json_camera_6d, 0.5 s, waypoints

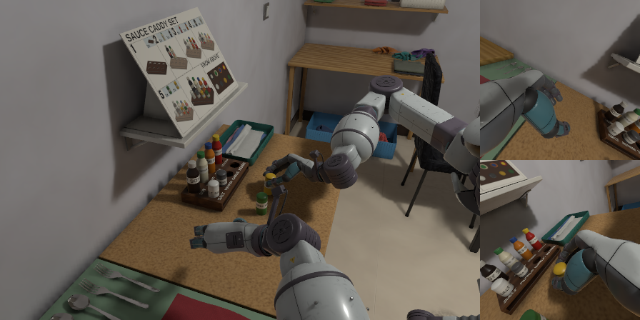R 103 63 1219, -84 47 27, -3 -53 85, 28, tips 22 32 153, 30 79 154, 6 83 155. L -54 176 887, -20 11 97, 97 -14 21, 56, tips 22 -20 153, 30 -96 154, 6 -96 155. Base. Camera 768, 0 -85 -53
{"right": {"position": [0.103, 0.063, 1.219], "rotation": [-0.546, -0.702, -0.457, -0.027, -0.531, 0.847], "gripper": 0.028, "thumb": [0.022, 0.032, 0.153], "index": [0.030, 0.079, 0.154], "middle": [0.006, 0.083, 0.155]}, "left": {"position": [-0.054, 0.176, 0.887], "rotation": [-0.163, -0.984, 0.078, 0.966, -0.144, 0.213], "gripper": 0.056, "thumb": [0.022, -0.020, 0.153], "index": [0.030, -0.096, 0.154], "middle": [0.006, -0.096, 0.155]}, "base": [0.000, 0.000, 0.000]}

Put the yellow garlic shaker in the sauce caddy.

{"right": {"position": [0.063, 0.018, 1.214], "rotation": [-0.544, -0.675, -0.498, -0.116, -0.528, 0.842], "gripper": 0.014, "thumb": [0.022, 0.042, 0.151], "index": [0.030, 0.074, 0.153], "middle": [0.006, 0.079, 0.153]}, "left": {"position": [-0.054, 0.176, 0.888], "rotation": [-0.163, -0.983, 0.078, 0.967, -0.144, 0.213], "gripper": 0.055, "thumb": [0.022, -0.020, 0.153], "index": [0.030, -0.096, 0.154], "middle": [0.006, -0.096, 0.154]}, "base": [0.000, 0.000, 0.000]}
